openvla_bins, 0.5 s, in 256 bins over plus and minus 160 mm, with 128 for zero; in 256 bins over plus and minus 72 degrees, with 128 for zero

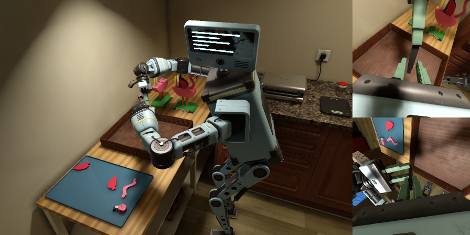R -166 -78 1420, 20 98 -10, 5 10 99, 9. L -164 -18 1404, 5 9 99, 100 -1 -4, 27. Base. Camera 1010, -3 -83 -56

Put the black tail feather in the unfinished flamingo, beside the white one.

129 121 154 134 141 128 0 127 126 111 128 128 128 63 128 128 128
